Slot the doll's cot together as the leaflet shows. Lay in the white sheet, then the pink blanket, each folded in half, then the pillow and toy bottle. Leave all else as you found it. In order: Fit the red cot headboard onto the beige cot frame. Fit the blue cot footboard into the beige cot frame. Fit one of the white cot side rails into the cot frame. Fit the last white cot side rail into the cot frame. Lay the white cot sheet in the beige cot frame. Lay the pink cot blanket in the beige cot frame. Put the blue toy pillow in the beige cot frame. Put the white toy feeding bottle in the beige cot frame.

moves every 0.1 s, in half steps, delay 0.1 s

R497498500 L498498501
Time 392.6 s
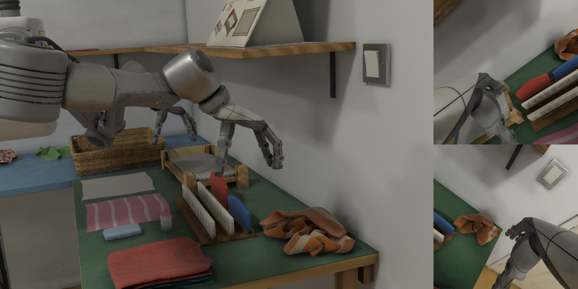C514 R507571487500600500595500532104t509490633i525612635m507613635r489613631e430514407 L458581613500600500405500468104t509510633i525388635m506387635r489387631e390580664

hold
Lr499511501
L496500501r499545493
R497496503 Li501500500r500563468
Lr501552444
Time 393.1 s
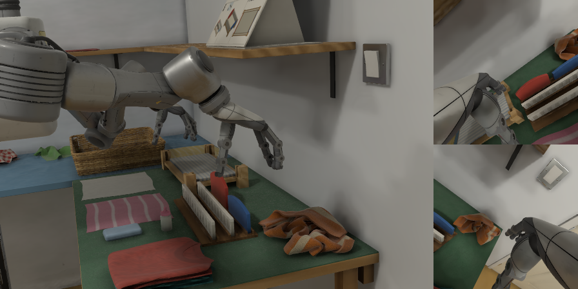C514 R507571487500600500595500532104t509490633i525612635m507613635r489613631e430514407 L458581613500600500405500468104t509510633i525388635m506387635r487419629e390580664

Lr502523451
hold
Lr500500492
hold
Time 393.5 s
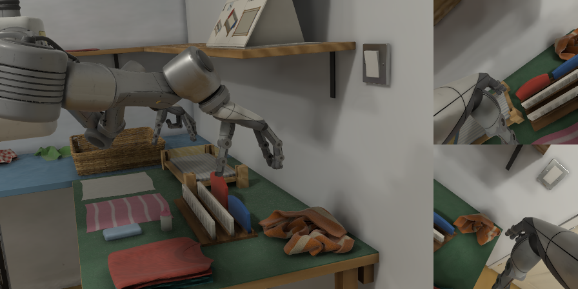C514 R507571487500600500595500532104t509490633i525612635m507613635r489613631e430514407 L458581613500600500405500468104t509510633i526388635m506387635r489456573e390580664

hold
Rr500489501
Rr499455493
Ri501500500r499437468
Rr500448443
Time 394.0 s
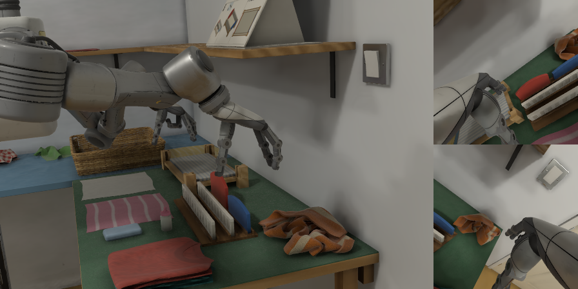C514 R507571487500600500595500532104t509490633i525612635m507613635r489605632e430514407 L458581613500600500405500468104t509510633i526388635m506387635r489457572e390580664

Rr500477450
hold
Rr501500492
Rr501500498
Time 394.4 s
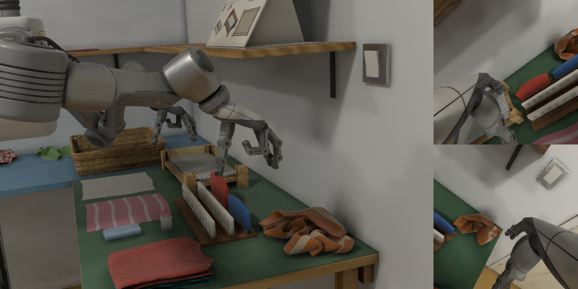C514 R507571487500600500595500532104t509490633i526612635m507613635r488543573e430514407 L458581613500600500405500468104t509510633i526388635m506387635r489457572e390580664

L498498501
L500498500 B499501500
L503498497 B499502500
L502498496 B498503500
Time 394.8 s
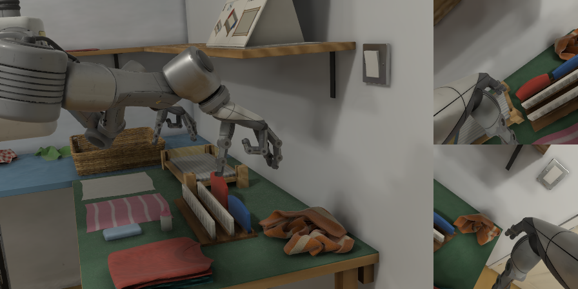C514 R507571487500600500595500532104t509490633i526612635m507613635r489543571e430514407 L458581613500600500405500468104t509510633i526388635m506387635r489457572e390580664

L503498495 B498504500
L506500492 B497506500
L508498491 B497507500
L511498491 B496507500
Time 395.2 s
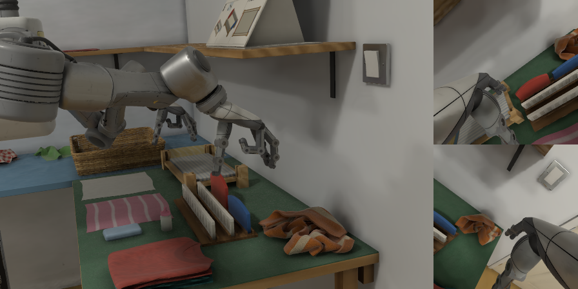C514 R505571489500600500595500532104t509490633i526612635m507613635r489543571e429514408 L458581613500600500405500468104t509510633i526388635m506387635r489457572e391580664

L512498490 B495508500
L514500485 B494509500
L512498484 B494510500
L515498484 B494511500
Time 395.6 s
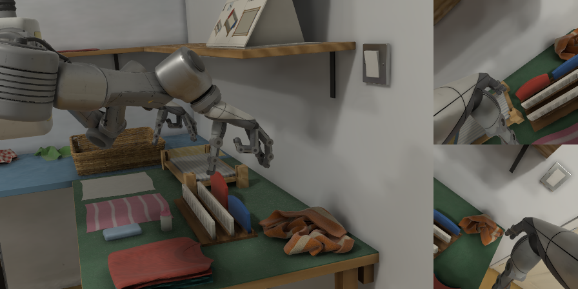C514 R502571491500600500595500532104t509490633i526612635m507613635r489543571e426514411 L458581613500600500405500468104t509510633i526388635m506387635r489457572e391580664

L518498484 B494512500
L520500483 B493512500
L518498481 B493513500
L519498479 B492514500
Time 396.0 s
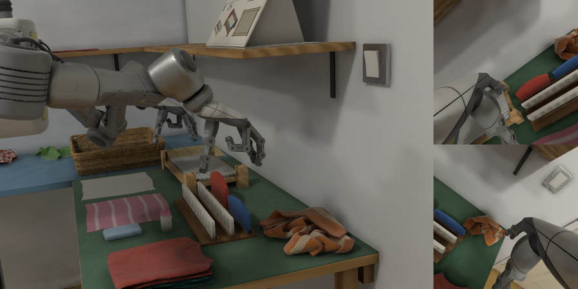C514 R499571495500600500595500532104t509490633i526612635m507613635r489543571e422514414 L459581613499600500405499468104t509510633i526388635m506387635r489457572e392580664

L520498477 B492514500
L521498479 B492514500
L523498478 B492515500
L524500476 B492516500
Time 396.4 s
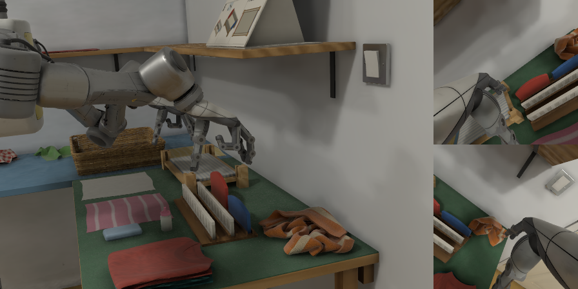C514 R493570499500600500595500532104t509490633i526612635m507613635r489543571e417514419 L458581613500600500405500468104t509510633i526388635m506387635r489457572e392579665

L524498479e527490485 B491516500
L523496478 B491516500
L523498478 B491516500
L524498476 B491516500
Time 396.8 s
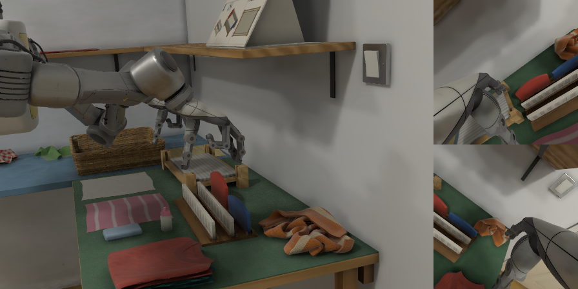C514 R488570505500600500595500532104t509490633i526612635m507613635r489543571e412514424 L458581613499600500405500468104t509510633i526388635m506387635r489457572e391578666

L524498476 B491516500
L523498478 B491515500
L523498478 B492515500
L523498478 B492515500
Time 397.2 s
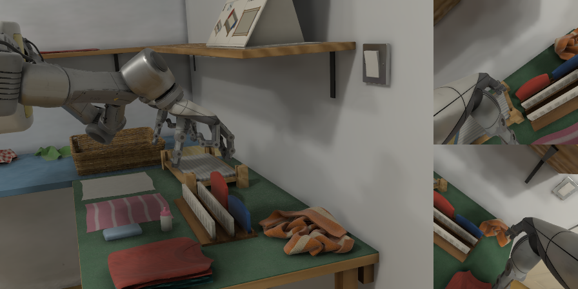C514 R482571509500600500595500532104t509490633i526612635m507613635r489543571e406514429 L458581613499600500405500468104t509510633i526388635m506387635r489457572e391576666

L523500478 B492515500
L521498479 B491515500
L519498479 B492514500
L519498479 B492514500
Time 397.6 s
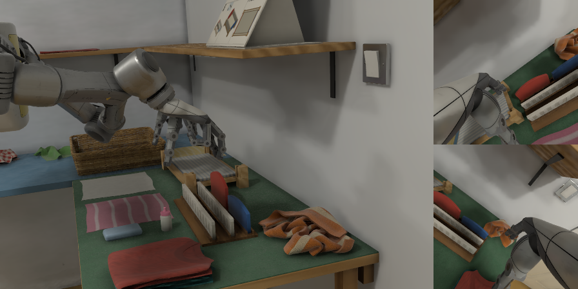C514 R478571514500600500595500532104t509490633i526612635m507613635r489543571e401514433 L459581613499600500405499468104t509510633i526388635m506387635r489457572e390575667

L520498480 B493513500
L520498483e518488490 B493512500
L515498484 B494511500
L515498484 B494511501
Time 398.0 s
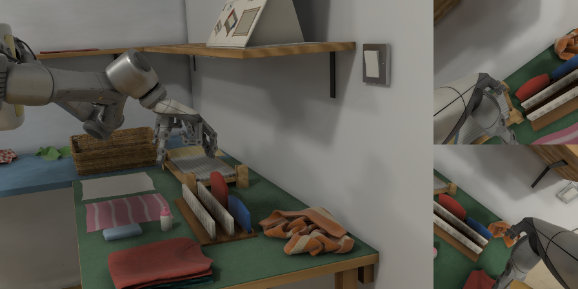C514 R473571518500600500595500532104t509490633i526612635m507613635r489543571e397514438 L458581613500600500405500468104t509510633i526388635m506387635r489457572e389573667

L514498485 B494510500
L512498490 B495509500
L509498489 B496508500
L509498489 B496507500
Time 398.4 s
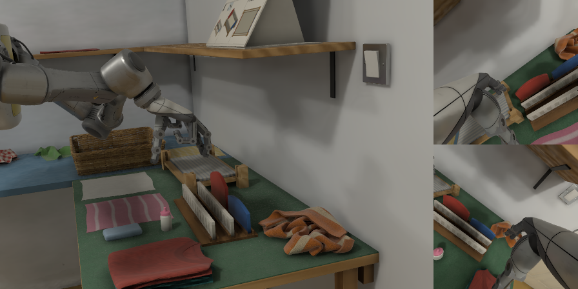C514 R470570521500600500595500532104t509490633i526612635m507613635r489543571e393514441 L458581613500600500405500468104t509510633i526388635m506387635r489457572e388572668

L509498492 B496506500
L506498492 B497505500
L503498495 B498504500
L503498497 B498503500
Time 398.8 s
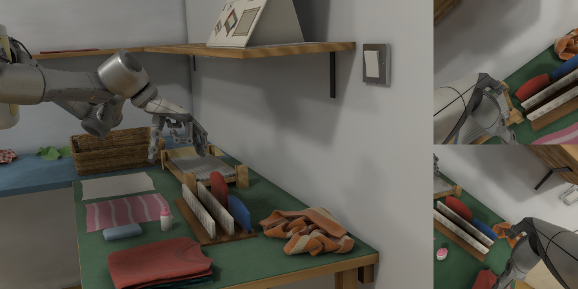C514 R468570523500600500595500532104t509490633i526612635m507613635r489543571e391514443 L458581613500600500405500468104t509510633i526388635m506387635r489457572e387571668

hold
B500501500
hold
hold
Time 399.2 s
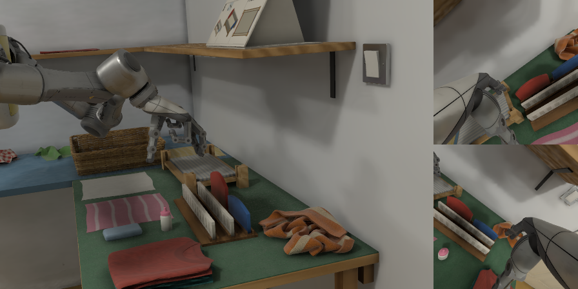C514 R467570524500600500595500532104t509490633i526612635m507613635r489543571e390514443 L458581613500600500405500468104t509510633i526388635m506387635r489457572e387571668

hold
hold
R510510512499500498500t500503501i500498501m500499500 L510504496496500498500t500497501i500502501m500501500e508488509
R525522526496502498500t501507501i500495501m500495500 L525510492492502497500t501493501i500505501m500505500e514478519
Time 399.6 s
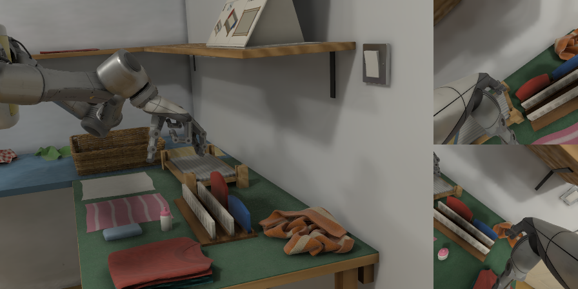C514 R467571524500600500595500532104t509490633i526612635m507613635r489543571e390514444 L458581613500600500405500468104t509510633i526388635m506387635r489457572e387571668

R534530534t502510501i500491501m500492500 L535514491489502496500t502490501i500509501m500508500e518472524
R534528534496500498500t502510500i500492499m500490500 L535512491489502496500t502490500i500508499m500510500e516472521
R530528532496500498500t501509500m500489500 L532512491489500496500t501491499i500503498m500511500e511482509
R529526530495502497500t501509500m500489500 L528510489489500496500t501491500m500511500e504494499
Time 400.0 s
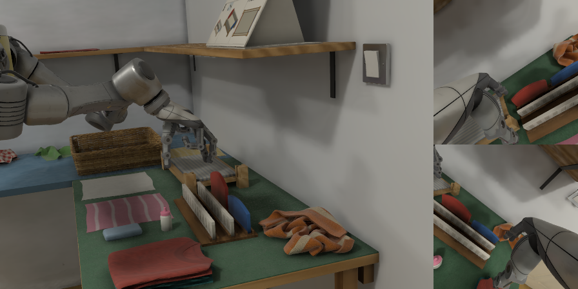C514 R474576529500600498595501531086t510500634i525601638m506605635r489543571e398526449 L465584611501600494405499469086t510500634i525399638m506395635r489457572e390566672

R530528532495502497500t502510500i500497499m500489500 L528512489489502496500t502491500i500503499m500511500
R532528533495500497500t502509500i500493500m500490500 L531512489490502495500t502490500i500507500m500510500
R532528533496500498500t501509500i500490500m500490500 L532514491489502494500t502490500i500510500m500511500
R532526533496502498500t502509500i500490500m500489500 L532512491488500495500t502490500i500510500m500511500
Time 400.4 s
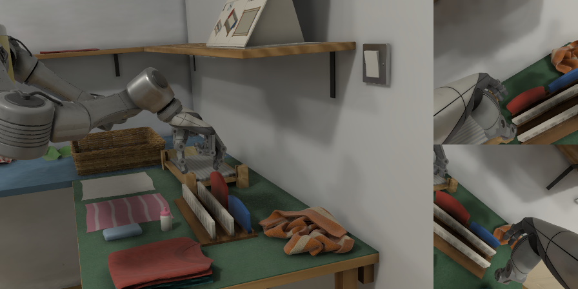C514 R481583536502600493595500530063t512513634i526595635m506589635r489543571e406536456 L472587608504599486404499470062t513486634i525405635m506411635r489457572e390565672

R530528532495502497500t501509500i500490500m500489500 L532512491489500496500t501491500i500510500m500511500
R530528532495502497500t501509500i500489500m500489500 L531512489489502496500t501491500i500511500m500511500
R532528531t501509500i500489500m500495500 L531512489490502495500t501492500i500511500m500505500
R533526532496500498500t500503500i500489500m500495500 L531514489490500495500t500498500i500511500m500505500
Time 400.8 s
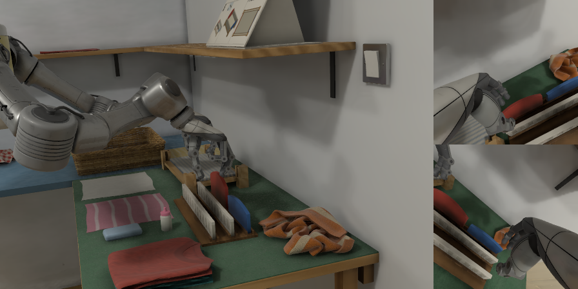C514 R488589542502599490596501529038t514524634i526581635m506575635r489543571e412544465 L479590605506598479404499471037t514475634i525419636m506425635r489457572e391566669

R532528533495500497500t501503500i500495500 L531512489490500495500t500498500i500505500
R532526533495502497500t500502500i500496500 L531512489489502496500t500501500m501500500
R530528532t501508498i500497499m500497498r500500499 L532512491488502495500t501492498i500503499m500504498r500500498
R532528531496502498500t500501500i500499500m501500500r501500500 L529512491490502495500t500499500i500502500m500501500r500500499
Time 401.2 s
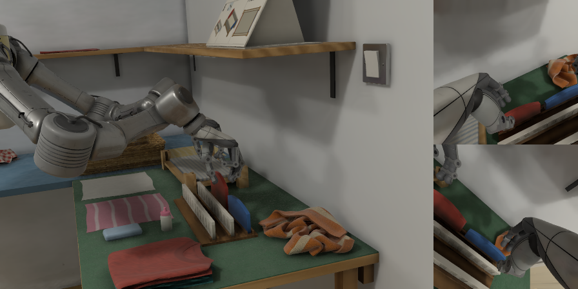C514 R495595548503599487596501528029t515528634i526574635m506572635r489543571e418550474 L486593603507596473404499472030t515473634i525426636m507428635r489457572e392566667

R533526532495500497500t500503500i500499500m500498500r501500500 L520512493493500495500t500499500i500501500m500501500
R530526532496500495500t500508498i499496499m500496499r500500498 L512510495495500497500t500492498i499505499m500504499r500500499
R522522526497500497500t500501500i500499500m500499500r499500500 L504508499t500501500i500501500m500499500r500500501
R513518515t499496501m500502501 L500504500t500498500i500502500m500501500r501500500
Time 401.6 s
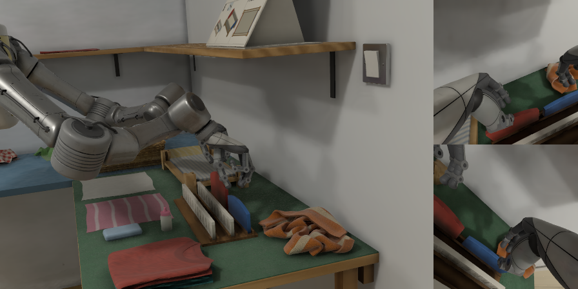C514 R503602555504599484596500528017t516536633i525570635m507568634r490543570e423555483 L491596601509594467404500473019t516466633i525430635m507431634r489457570e392566664

R505512506499500498500 L498504501t499504502i501498501m500497501r500500501
R501510502r500500501 L496506501e503496503
R498508501t500499500i500501500m500501500 L496506501
R497508503 L497506503t500501500
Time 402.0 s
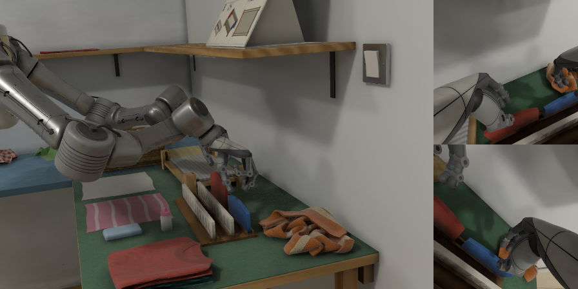C514 R504605556505598483596500528025t515530635i526571635m507571636r489543571e424556486 L491597601510594467404500473025t515470634i526429636m507429635r489457571e392566664

hold
hold
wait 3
R496496501 L496496501
hold
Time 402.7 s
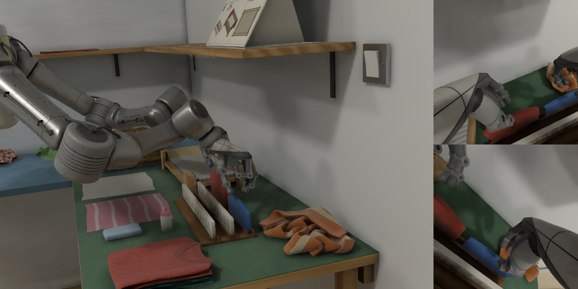C514 R504606556505598483596500528026t515530634i526572635m507572635r489543571e423557487 L491598601510594467404500473026t515470634i526429636m507429635r489457571e392566665

R496496501 L496496501
hold
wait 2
R498520501 L498524501
R499544498e494516508 L500552500498500501500
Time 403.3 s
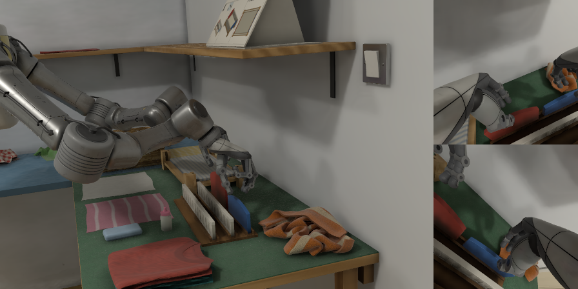C514 R504606556505598483596500528026t515530634i526572635m507572635r489543571e423557486 L491598601510594467404500473026t515470634i526429636m507429635r489457571e392566665

R499558498e491522511 L497568500
R499554498500500497500t500502500i500499500m500498500e491522514 L498562501t500498500i500503500m500501500
R497538500t501506500i500496500m500495500 L497546503t501494500i500506500m500505500
R496518501m500495500 L496522501i500506500
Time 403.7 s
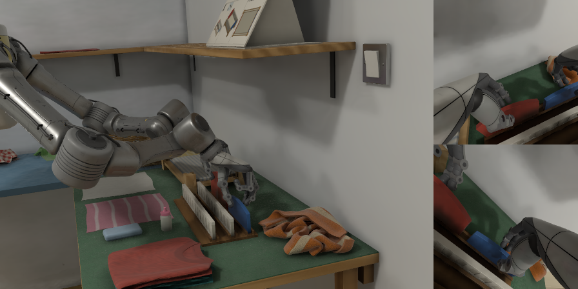C514 R504614556504598483596500528026t515530634i526572635m507572635r489543571e421561488 L491608601509594467404499473026t515470634i526429636m507429635r489457571e389570662

R497506503t501505500i500496500m500495500 L497506500t501495500i500506500m500505500
Rt501505500i500496500m500495500 Lt501496500i500506500m500505500
Rt501504500i500496500m500495500 L498500501t501496500i500506500m500505500
Rt501504500i500496500m500494500 Lt501495500i500507500m500505500
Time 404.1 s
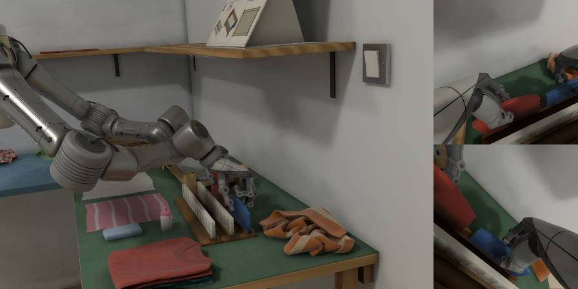C514 R504619556506598483596499528014t516536634i526567635m507566636r489543571e420562489 L491613601509594467404500473013t516464634i526436636m507434635r489457571e388571661

Rt500501500i500496500m500497500 Lt500501500i499502499m500505500
Rt500500499i500496500m500500499 Li499501499m500505500
Rt500500499i500495500 Lt501493498i499506498m500501499
Rt500503499i499500500m500498499 Lt502485496i499508498m500502498r500500498
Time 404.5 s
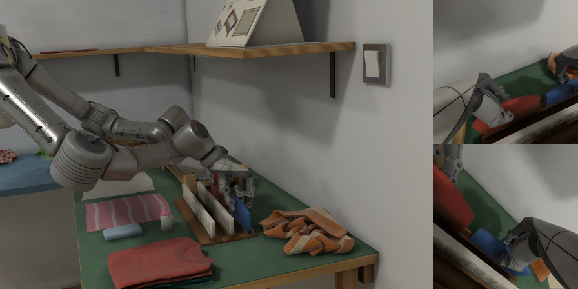C514 R504619556506598483596499528008t516537635i526562635m507562636r489543571e420562489 L491613601509594467404500473008t516465635i526440636m507440636r489457571e388571661

Rt501510498i499498499m500495499r500500499 Lt502479493i498510497m499505496r500500497
Rt502516495i499495497m500492497r500500497 Lt502479493m499506497r500500497
R497490500t502519494i499492497m499491496 L497492500t502481494i497511496r500500497
R497456500t502517494m499491496r500500497 L497458500t502481494m500507497r500500497
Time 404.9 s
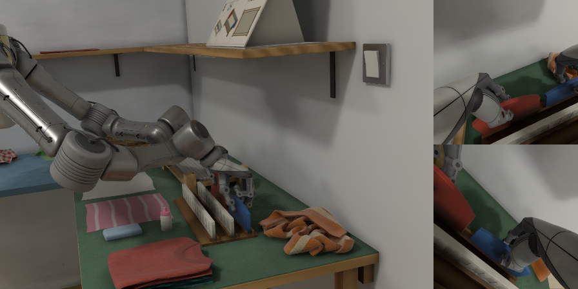C514 R504619556506598483596499528006t517539634i525561635m507561636r489543570e420562489 L491613601509594467404500473005t517462634i526441636m506440635r489457568e388571661

R498418501t501517494r500500497 L497418503t502482494r500500497
R498396510500500500500t501516494r500500497 L494396508t502481494r500499497
R496400517500498500500t501516494r500500497 L492400518502498499500t502482493r500499497e522468526
R491428526503486500500t501516494r500501497 L486428539504486499500t502482493r500499497e509482526
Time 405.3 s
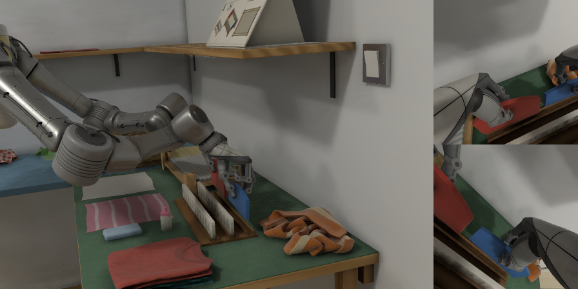C514 R504609556506598484596499528005t517540634i526561635m507561635r489543567e423557486 L491603601509594467404500473005t517461635i526441636m507440635r489456565e390568664

R489458536506472498500t501516495r500501497 L479458561507472496500t501482493e493500525
R484482546507464496500t501516495r500501497 L472484577509464495500t501482494r500499498e478516524
R482492553509462495500t501516494m499491495 L468494586509462495500t501482494e474520525
R483496554510462496500t501517494r500501498 L468500591510462496500t501482494r500498499e474520525
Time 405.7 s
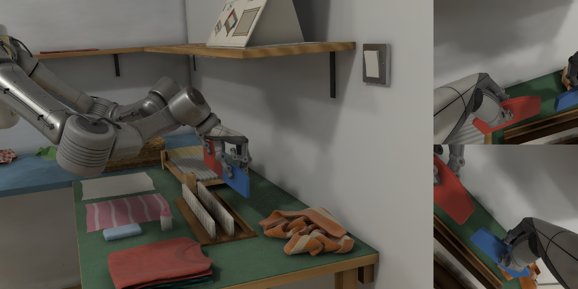C514 R503596563510599488590496543005t517540634i526561635m507561635r489545562e425553485 L488590612517595473410504458005t517461634i526441636m507440635r489455561e389568670

R485498556510462496500t501516494 L470500590510462496500t501482494e476516524
R485498556512462495500t501516494m500491496r500502499 L470502590510460496500t501481494e476514521
R485498556510462494500t501516494 L471500589510460496500t501481494e479512518
R485498556510462494500t501516494 L471502592510460496500t501482493e479512518
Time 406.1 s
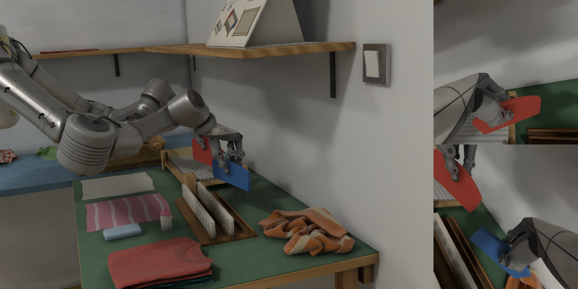C514 R500596573514599496578492562005t517540634i526561635m506560635r489546561e425552485 L483590628525595482422509438005t517462634i526441636m507440635r489453560e383571675

R485498556510462496500t501516495 L472500590510462496500t501482493e480510517
R488498556510462496500t501516495 L472502590510462496500t501482493e482508516
R488500556510462496500t501516495 L472502590512462495500t501482494e485506516
R488500556510462496500t501517494 L472502590512460495500t501482494e486506515
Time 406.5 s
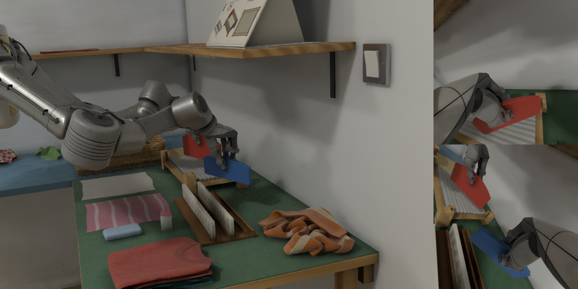C514 R497596586517598508555484582005t517539634i526561635m507560635r489547560e428550487 L477590649531595497444516419005t517461634i526441636m507440635r489453560e379574679

R486498554509462495500t501517494 L474502589509460495500t501482494e489504512
R488498556510462494500t501516494 L475500590509460495500t501482494e492502512
R488500556512462495500t501516494 L475500590510462496500t501482494e493500514
R488498556510462496500t501516494e538460538 L475502590512462495500t501482494e495498512
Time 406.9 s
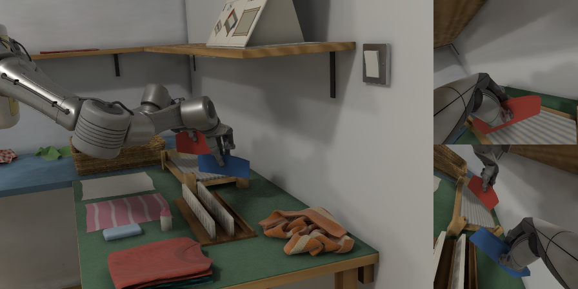C514 R495597598517597519531477592005t517540634i526561635m507560635r489547560e433546491 L472591667533594512469523408005t517462634i526441636m507440635r489453560e376575682

R489498555509464495500t501516494e538462547 L476502592512460495500t501482494e496496511
R490498556509464495500t501516494e532478555 L476502592510460496500t501482494e499494508
R490498556509462495500t501516494 L477502589510462496500t501482494e502492509
R489496557509462495500t501516494 L477500589510462496500t501482494e505492509
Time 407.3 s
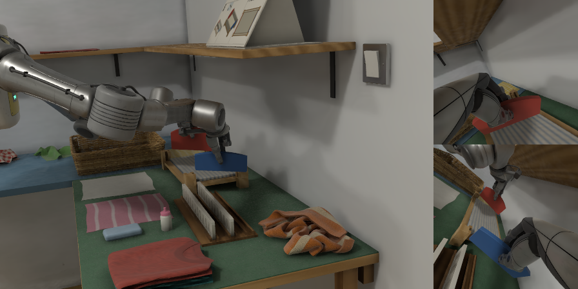C514 R493597609513595529506470595005t517539634i526561635m507560635r489547560e440539499 L468591686530591527495530405005t517462634i526441636m507440635r489453560e374575685

R488498556510462496500t501516494 L479500589509462495500t501482494e507490508
R488500556509464498500t501516495 L480500586509464495500t501482494e509488508
R489500555507468496500t501516495 L482502580509470495500t501482494m499508496e508488509
R489504549505480496500t501516495 L483506563506482498500t501482494i498510496
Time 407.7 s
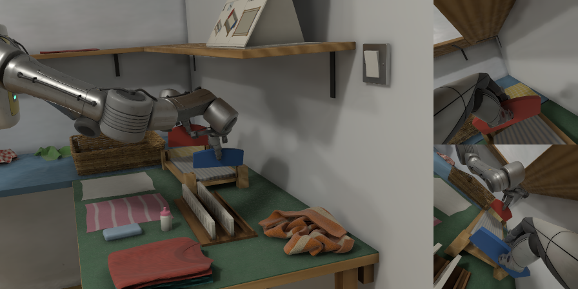C514 R492597621507592538480463591005t517539634i526561635m507560635r489547560e442544512 L464592705524588540521535409005t517462634i526441636m507440635r489453560e374573687

R489506539t501516494 L487508546t501482494
R491508526t501516494 L490506528t500482493
R493506517t501516494 L493504517t500482494
R497504508t501516494m499490495 L495504507t500482494
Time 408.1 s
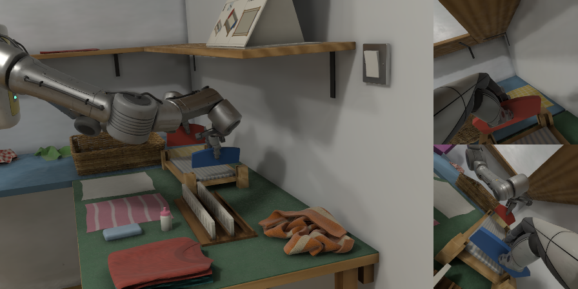C514 R490599630505591541471462588005t517539634i526561635m507560635r489547560e443546522 L461594716522587544528537412005t516462634i527441636m506440635r489453560e373573690

R497502503t501516495 L497504503t500482494
R499500498t500516495 Lt500481494
Rt500516494 Lt500481494
Rt501516494 Lt500481494
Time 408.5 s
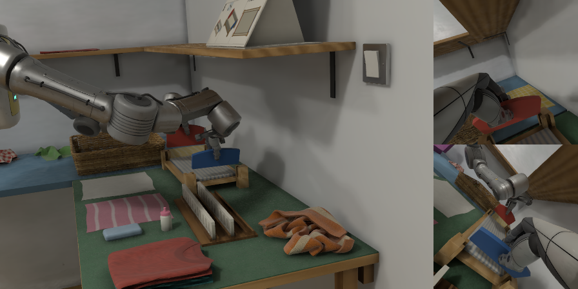C514 R490600631505591541471462588005t517539634i526561635m507560635r489547560e443547523 L461595717522587544528537412005t516462634i527441636m506440635r489453560e372573691

Rt501516494 Lt500482494
Rt500516494 Lt500482493
Rt500516494 Lt500482493
Rt500516495 L497498497t500482493
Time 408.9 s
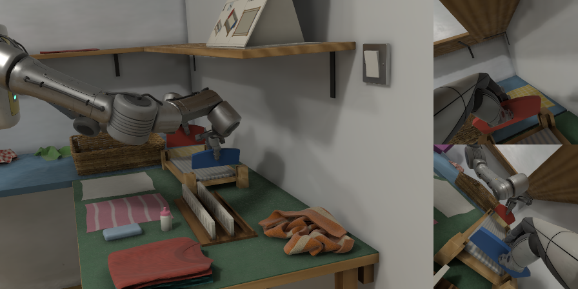C514 R490600631505591541471462588005t517539634i526561635m507560635r489547560e443547523 L461595717522587544528537412005t516462635i527441636m506440635r489453560e372573691

R497498497t500516495 L499498496t500482494
Rt500516495 Lt500482494
Rt500516494 Lt500482494
Rt500516494 Lt500481494
